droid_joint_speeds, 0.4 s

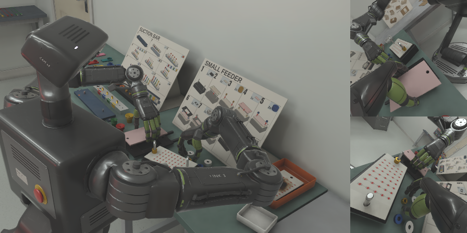R joints 77 31 -80 88 102 -62 -40, 482 -26 831, 0 1 -100, -1 100 1, 31, tips 15 24 124, 24 69 125, 6 70 125, -10 40 66, -21 39 59. L joints 77 49 -78 89 117 -79 -67, 452 179 844, -5 0 -100, 24 97 -1, 80, tips 15 -1 125, 21 -95 125, 4 -96 126, -12 -96 122, -27 -91 108. Torso joints 320. Base. Camera -315 -624 1563, 66 56 -50, 67 -74 5

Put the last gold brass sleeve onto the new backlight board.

[-0.05, -0.01, -0.01, -0.02, -0.03, 0.04, -0.03, 0.68, 0.000, 0.000, 0.000, 0.000, 0.000, 0.000, 0.000, 0.000, 0.000, 0.000, 0.000, 0.000, 0.000, 0.000, 0.000, 0.00, 0.00, 0.00, 0.00, 0.00, 0.00, 0.00, 0.33, 0.000, 0.000, 0.000, 0.000, 0.000, 0.000, 0.000, 0.000, 0.000, 0.000, 0.000, 0.000, 0.000, 0.000, 0.000, 0.000, 0.000, 0.000, 0.000]
